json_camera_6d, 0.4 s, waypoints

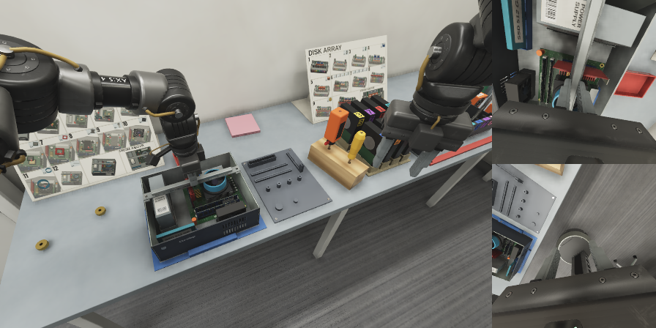R 289 1 464, 0 68 73, 93 26 -25, 56. L -155 44 704, 0 68 73, -38 -68 63, 13. Base. Head -3 47. Camera 647, 0 -68 -73
{"right": {"position": [0.289, 0.001, 0.464], "rotation": [0.359, -0.683, 0.636, 0.933, 0.262, -0.245], "gripper": 0.056}, "left": {"position": [-0.155, 0.044, 0.704], "rotation": [-0.925, 0.277, -0.260, -0.380, -0.676, 0.631], "gripper": 0.013}, "base": [0.000, 0.000, 0.000], "head": [-0.051, 0.819]}

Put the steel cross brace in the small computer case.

{"right": {"position": [0.289, 0.000, 0.465], "rotation": [0.359, -0.682, 0.637, 0.933, 0.261, -0.246], "gripper": 0.056}, "left": {"position": [-0.155, 0.056, 0.716], "rotation": [-0.926, 0.277, -0.258, -0.378, -0.675, 0.633], "gripper": 0.000}, "base": [0.000, 0.000, 0.000], "head": [-0.049, 0.821]}
